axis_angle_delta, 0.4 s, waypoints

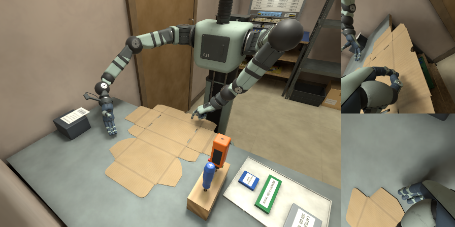R 664 -249 876, 42 91 -6, 14 -13 -98, 81, tips 13 -10 103, 18 89 104, 3 90 106, -11 90 102. L 343 64 823, 1 0 -100, -43 90 -1, 0, tips 27 -66 79, 24 -92 102, 5 -33 54, -9 -32 50. Base. Camera 998 313 1391, -66 -45 -61, -55 83 -2

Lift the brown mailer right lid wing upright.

right position: 0.3 0.3 0.0; rotation: -0.11 -0.40 0.91 0.1; thumb: 0.0 0.0 0.0; index: 0.0 0.0 0.0; middle: 0.1 0.0 -0.1; ring: 0.0 0.0 0.0
left position: -0.6 -0.5 -0.8; rotation: 0.62 0.10 0.78 0.1; thumb: 0.1 0.0 0.2; index: 0.0 0.0 0.0; middle: 0.0 0.0 0.0; ring: 0.0 0.0 0.1
base: 0.0 0.0 0.0
